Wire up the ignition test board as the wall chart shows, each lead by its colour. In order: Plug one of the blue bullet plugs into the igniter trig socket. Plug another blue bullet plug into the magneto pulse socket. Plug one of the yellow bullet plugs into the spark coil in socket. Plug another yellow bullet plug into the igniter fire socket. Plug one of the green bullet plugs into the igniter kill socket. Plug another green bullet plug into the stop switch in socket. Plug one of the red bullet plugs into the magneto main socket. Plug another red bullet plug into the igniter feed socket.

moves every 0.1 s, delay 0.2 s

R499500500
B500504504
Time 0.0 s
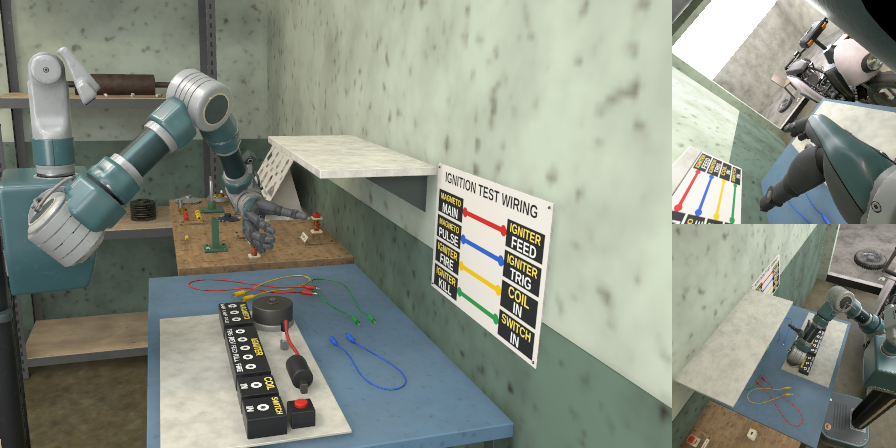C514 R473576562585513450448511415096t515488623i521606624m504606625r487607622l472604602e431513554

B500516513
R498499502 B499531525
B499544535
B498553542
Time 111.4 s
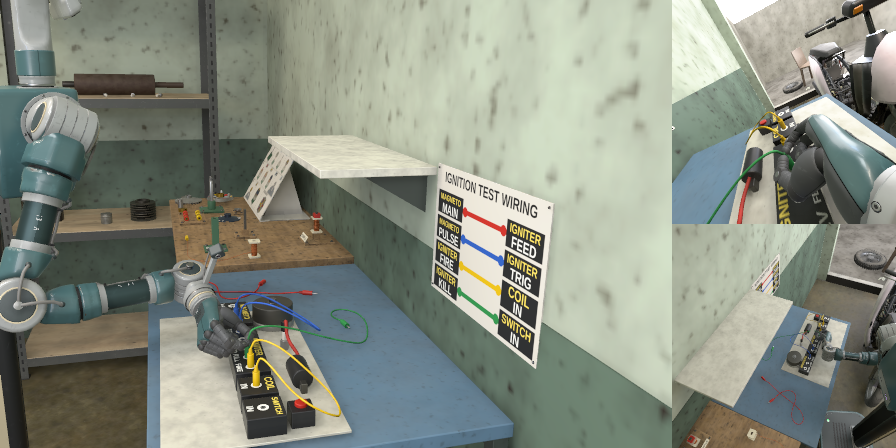C514 R460624521585547477478494403000t518537606i519555607m506545564r490543556l478542551e353604518

Rt499500500m500499504r500499504l501499503
Ri500499500m500500504l500499503
Rm500500502
R501500500t499499500i500501499m500500502r500500502l500500502
R501499500t499496501i499505500m500499503l501499503
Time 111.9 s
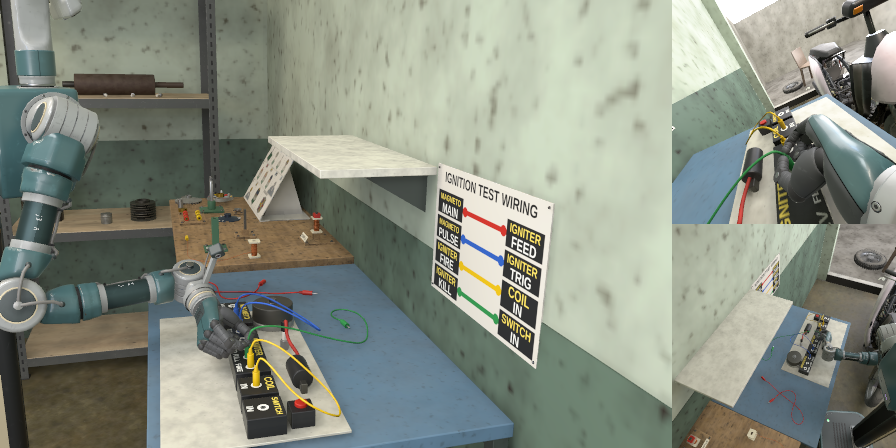C514 R460624521585547477478494403000t518537606i519555608m506544568r490542561l479540555e353604518

Rt499495502i499507500m500499504r500500502
Rt500496500r500500502l500499503
R499499501t500498500m500500502
Rm500501502r500500502
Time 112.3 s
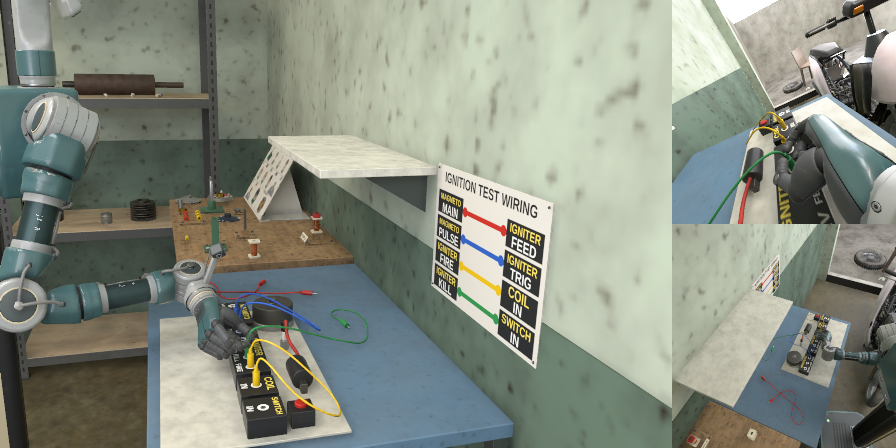C514 R460624521585547477478494403004t517533607i518561608m506543572r490542563l479539558e353604518

hold
Rr500499501
hold
R499500500r500499501
hold
R499500501
R499500501
hold
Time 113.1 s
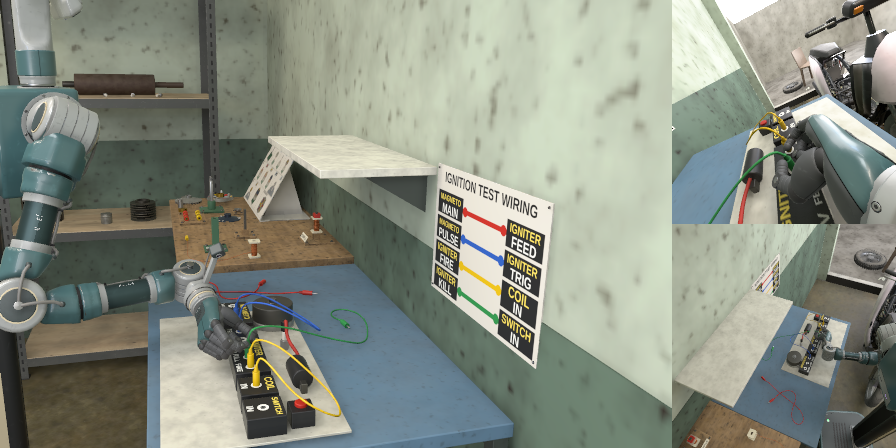C514 R460624521585547477478494403007t517531607i518563608m506543574r490540566l479539560e353604518

R499499501
R497498502
R497498502t500505500i501495500
hold
Ri500495500
hold
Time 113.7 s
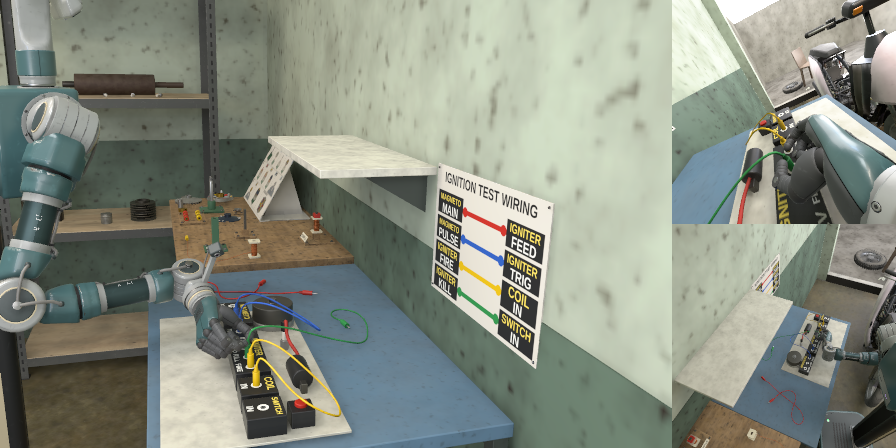C514 R459623521585547477478494403003t517534607i518560608m506544574r490540566l479539560e353604518

Rt500501500
Rt500498500
Rt501500498i501496498m500500499r500500499l500500499
Rt501506496i502492496m500500497r500500497l501500497
R499500501t501510494i502490494m500500497
R499502501t499501501i499502501m500500502r500500501l500500501
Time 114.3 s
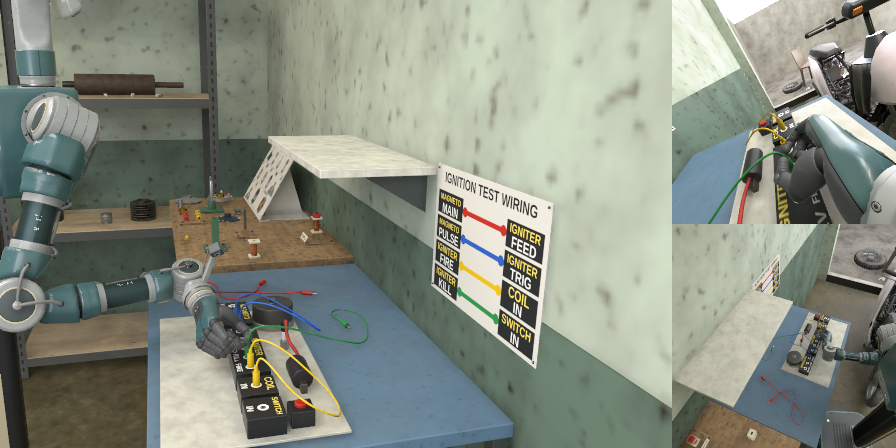C514 R459623521585547477478494403000t518536606i519555607m506544573r490540565l478539559e353604518

R499504501m500500502l500500502
R499506501t499502501i499503501m500500502
R499507500t499501501
R499508500
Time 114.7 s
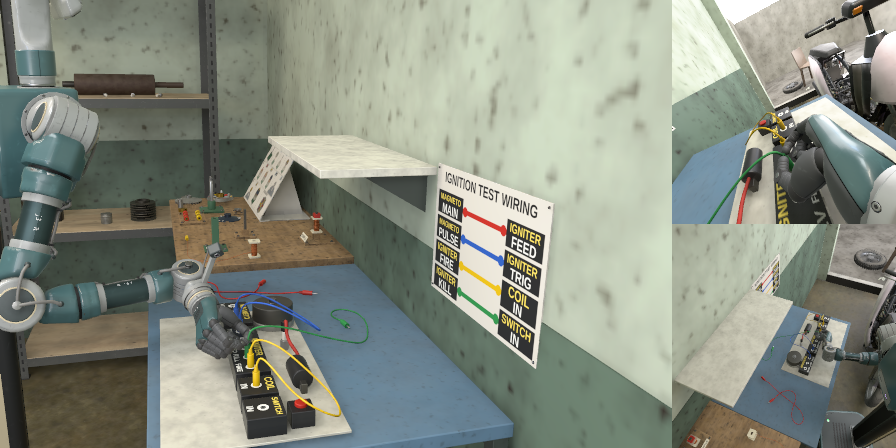C514 R459624521586547477478494403000t518537606i519556608m507543574r491540565l479539559e352604518

R499510500
R499512500t498501500i500499500
R499514500t499503498i501496499m500500498r500500498l500501499
R499516501t499507497i501494498m500500497r500500497l501500497
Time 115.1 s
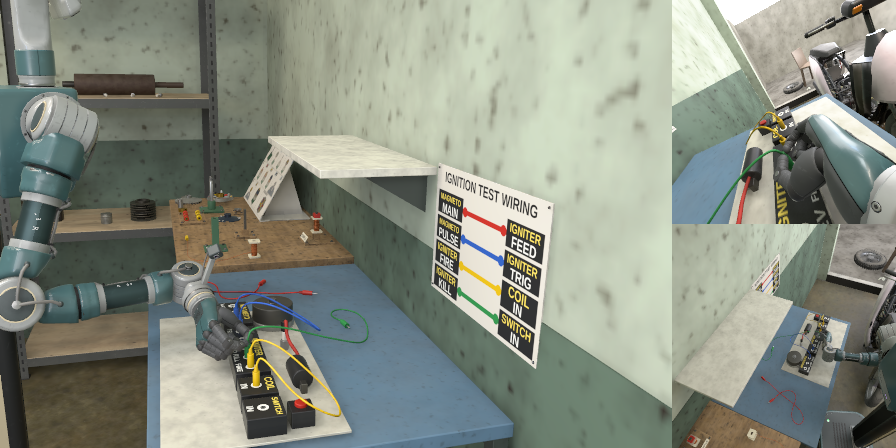C514 R459624522586545477478494403000t519538606i519557607m507543574r491540566l479539559e352604518

R499517501t499510495i501491496m500500497l501500497
R498519501t499512494i501489496m500500497r500500497l501500497
R498521501i502489496m500500497r499500497
R501501501500500500500t499514492i502488495m500500497l500500498
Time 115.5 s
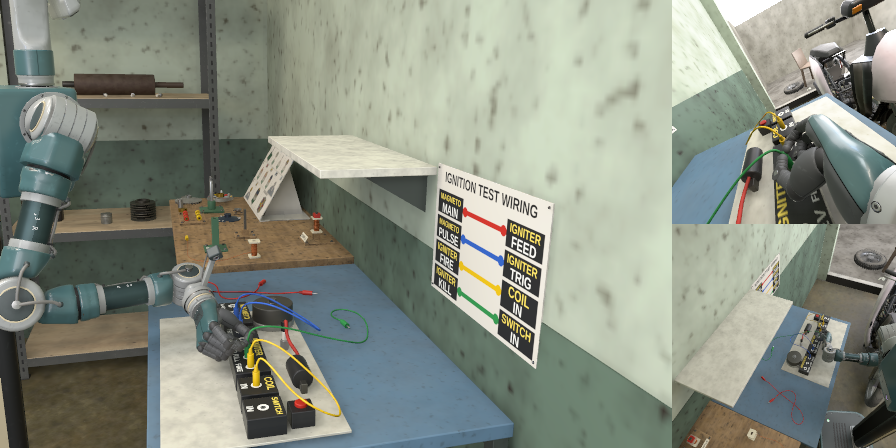C514 R459625521587545477478493403000t521538605i519556605m507544571r491540563l479539556e353604519

Rt499515492i502487495m500500497r500500497l500500498
Rm500500497l500500498
Ri502487493m500500497r500501497l500501498
hold
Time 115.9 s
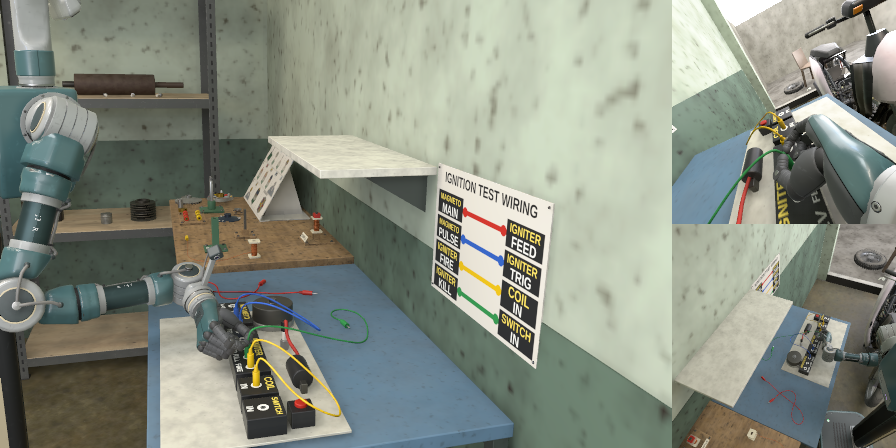C514 R460625521586545477478493403000t520540604i520555606m507544567r490540559l479539554e352604519

R500502500i502487492m500501498l500501499
Rt501512493i503488493m500501498r500501499l500501499
R500502500t500508497i502492496m500501498r500501499l500501499
R500501500t499505499i501495498l500501499
Rt499503499i500496498r499501499
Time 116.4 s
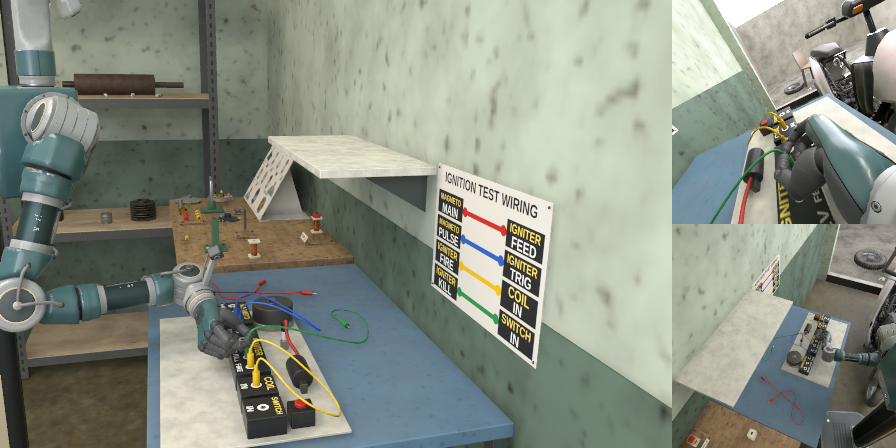C514 R460624521587544477478493403000t519540605i519555607m507545563r490542557l478541551e352604519

R500500500t499502499i500497499
Ri500498499m500500501r500501501l501500501
Rt499502500m500499503r500500502l501499502
Rt499502500i500499500m500499503
Rt499500500i500501500m500499504r500499502l501499502
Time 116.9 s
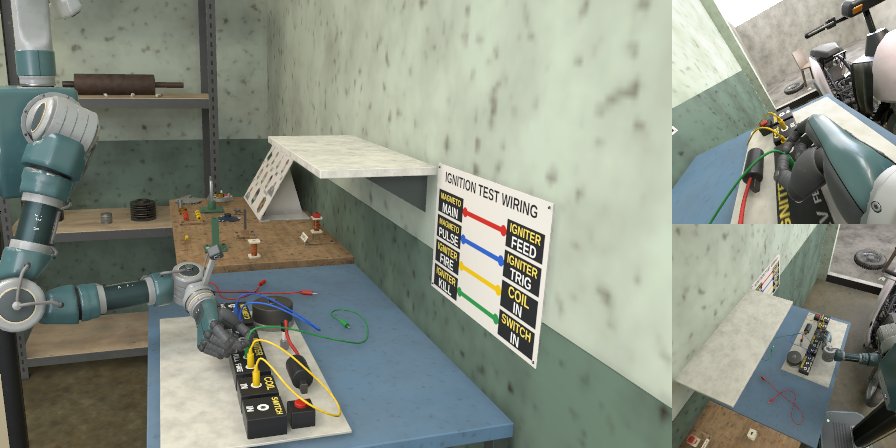C514 R460624521587544477478493403000t519538605i519556607m507545564r490542557l479541552e352604519

R500500500t499496501i500504500m500500505r500500504l501498503
Rt499493502i499506500r500499504l500499505
Rt499493502m500498504
R500499501t499496500m499500505r500500502l500500503
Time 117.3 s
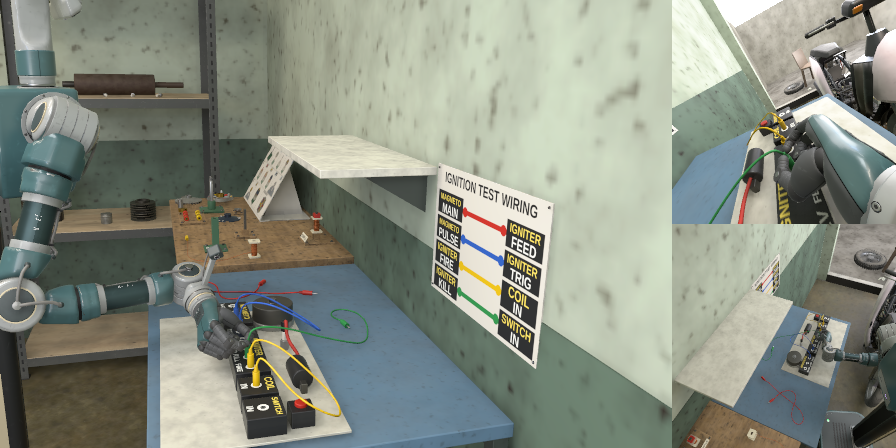C514 R460624521586545477477494403002t518535606i518560607m507544569r490541561l479539556e352604519

Rm500499503r500500502
Rm500501502r500500502l500500502
Rm500501501r500500502
R499499501
R498498502r500499501
